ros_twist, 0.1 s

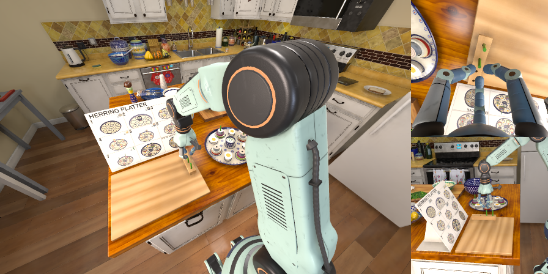R 450 56 111, -1 0 -100, 28 96 0, 17, tips 0 -17 147, 15 8 146, -14 8 146. Base. Camera 45 172 616, 64 -33 -70, -47 -89 0

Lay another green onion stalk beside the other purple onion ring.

twist: {linear: {x: -0.001, y: 0.002, z: -0.070}, angular: {x: 0.00, y: 0.00, z: 0.00}}
gripper: {position: 0.018}
thumb: {thumb_x: 0.000, thumb_y: 0.000, thumb_z: 0.000}
index: {index_x: 0.000, index_y: 0.000, index_z: 0.000}
middle: {middle_x: 0.000, middle_y: 0.000, middle_z: 0.000}
cmd_vel: {linear: {x: 0.000, y: 0.000}, angular: {z: 0.00}}
